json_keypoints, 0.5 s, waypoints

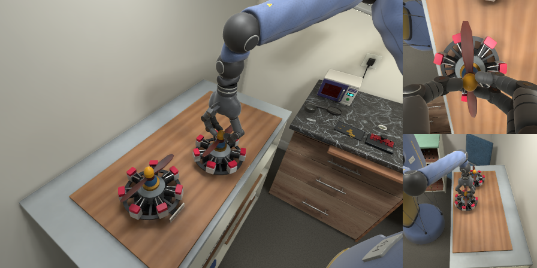R 628 -190 145, 0 0 -100, 100 8 0, 19, tips 0 -23 157, 15 18 160, -15 18 160. Base. Camera 249 268 672, 54 -51 -66, -66 -75 4
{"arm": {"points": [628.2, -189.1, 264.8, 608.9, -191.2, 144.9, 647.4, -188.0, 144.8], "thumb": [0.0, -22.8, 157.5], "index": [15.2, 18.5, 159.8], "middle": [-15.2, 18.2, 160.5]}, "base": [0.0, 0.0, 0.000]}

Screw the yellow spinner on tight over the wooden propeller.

{"arm": {"points": [626.8, -190.3, 263.9, 605.9, -194.0, 143.9, 647.6, -186.6, 143.9], "thumb": [0.0, -26.0, 157.8], "index": [15.2, 20.7, 160.1], "middle": [-15.2, 20.3, 160.8]}}
